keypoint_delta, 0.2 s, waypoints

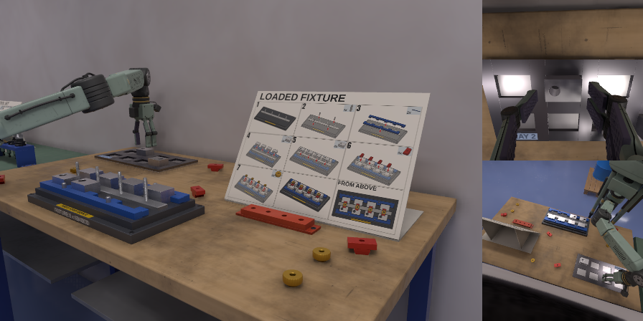R -379 242 1444, 0 100 0, 77 0 -64, 74. Base. Camera 1164, 0 22 98, 100 2 0

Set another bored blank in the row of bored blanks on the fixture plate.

R502506500
